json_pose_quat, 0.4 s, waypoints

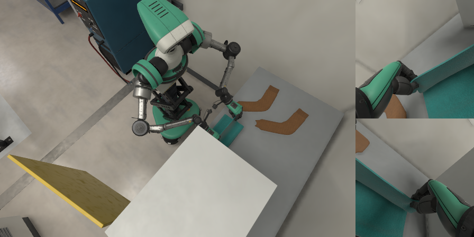R 575 -173 899, 31 0 -95, 95 0 31, 0, tips 15 41 125, 21 51 126, 4 48 126, -12 48 122, -27 49 110. L 579 46 896, 31 0 -95, -95 0 -31, 0, tips 14 -45 123, 22 -52 126, 3 -51 127, -12 -47 122, -28 -49 110. Base. Camera 636 -535 1993, -30 27 -91, 75 66 -5
{"right": {"position": [0.575, -0.173, 0.899], "rotation": [0.111, 0.700, 0.697, 0.110], "gripper": 0.000, "thumb": [0.015, 0.041, 0.125], "index": [0.021, 0.051, 0.126], "middle": [0.004, 0.048, 0.126], "ring": [-0.012, 0.048, 0.122], "little": [-0.027, 0.049, 0.110]}, "left": {"position": [0.579, 0.046, 0.896], "rotation": [0.111, -0.698, 0.699, -0.114], "gripper": 0.000, "thumb": [0.014, -0.045, 0.123], "index": [0.022, -0.052, 0.126], "middle": [0.003, -0.051, 0.127], "ring": [-0.012, -0.047, 0.122], "little": [-0.028, -0.049, 0.110]}, "base": [0.000, 0.000, 0.000]}

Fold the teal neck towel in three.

{"right": {"position": [0.528, -0.173, 0.856], "rotation": [0.169, 0.688, 0.686, 0.168], "gripper": 0.001, "thumb": [0.022, 0.085, 0.097], "index": [0.018, 0.024, 0.112], "middle": [0.006, 0.034, 0.118]}, "left": {"position": [0.534, 0.047, 0.855], "rotation": [0.171, -0.685, 0.687, -0.170], "thumb": [0.021, -0.085, 0.097], "index": [0.018, -0.026, 0.112], "middle": [0.006, -0.034, 0.117], "ring": [-0.012, -0.048, 0.122]}}
